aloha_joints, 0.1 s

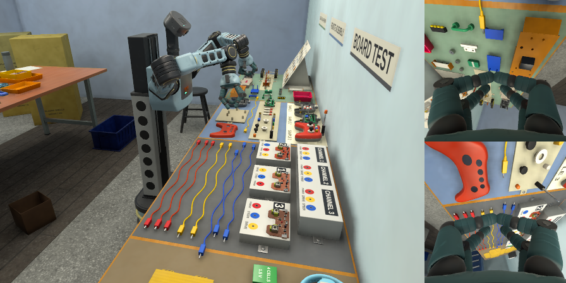R joints 142 57 -118 121 -82 105 -123, 413 -300 135, 20 -41 -89, 98 0 21, 0, tips 19 -4 109, 19 8 109, -19 17 131, -19 -17 132. L joints 143 57 -119 121 -82 105 -124, 414 301 134, 20 41 -89, -98 0 -21, 0, tips 19 4 109, 19 -8 109, -19 -17 131, -19 17 131. Torso joints 494. Base. Camera 602 -1496 539, -21 88 -43, 97 22 -1
[2.497, 0.997, -2.082, 2.113, -1.433, 1.830, -2.162, 0.00, 0.019, 0.004, 0.109, 0.019, -0.008, 0.109, -0.019, -0.017, 0.131, -0.019, 0.017, 0.131, 2.483, 1.002, -2.063, 2.115, -1.436, 1.840, -2.154, 0.00, 0.019, -0.004, 0.109, 0.019, 0.008, 0.109, -0.019, 0.017, 0.131, -0.019, -0.017, 0.132, 0.494, 0.000, 0.000, 0.000]

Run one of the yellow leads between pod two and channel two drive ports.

[2.504, 0.993, -2.072, 2.101, -1.423, 1.841, -2.171, 0.00, 0.019, 0.003, 0.108, 0.019, -0.005, 0.108, -0.019, -0.017, 0.131, -0.019, 0.017, 0.131, 2.495, 0.996, -2.058, 2.102, -1.423, 1.850, -2.164, 0.00, 0.019, -0.003, 0.108, 0.019, 0.005, 0.107, -0.019, 0.017, 0.132, -0.019, -0.017, 0.132, 0.481, 0.000, 0.000, 0.000]
